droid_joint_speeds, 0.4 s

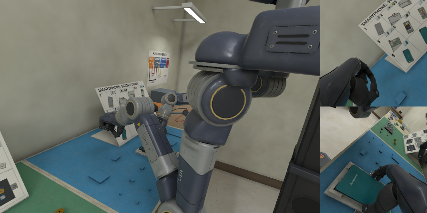R joints 29 65 -92 88 93 -63 -52, 399 14 28, 0 0 -100, -26 96 0, 71, tips 16 4 125, 24 89 125, 6 91 125, -10 42 56, -22 42 51. L joints 48 10 -50 125 3 -75 7, 482 199 122, 32 -1 -95, -95 0 -32, 0, tips 18 -39 106, 19 -51 108, 6 -44 68, -10 -41 61, -21 -40 55. Torso joints 567. Base. Camera -62 542 434, 64 -72 -28, -73 -68 8

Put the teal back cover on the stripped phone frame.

[0.02, -0.01, -0.01, 0.02, -0.01, 0.00, 0.00, 0.42, 0.000, 0.000, 0.000, 0.000, 0.000, 0.000, 0.000, 0.000, 0.000, 0.000, 0.000, 0.000, 0.000, 0.000, 0.000, 0.00, 0.00, 0.00, 0.00, 0.00, 0.00, 0.00, 1.00, 0.000, 0.000, 0.000, 0.000, 0.000, 0.000, 0.000, 0.000, 0.000, 0.000, 0.000, 0.000, 0.000, 0.000, 0.000, 0.000, 0.000, 0.000, 0.000]
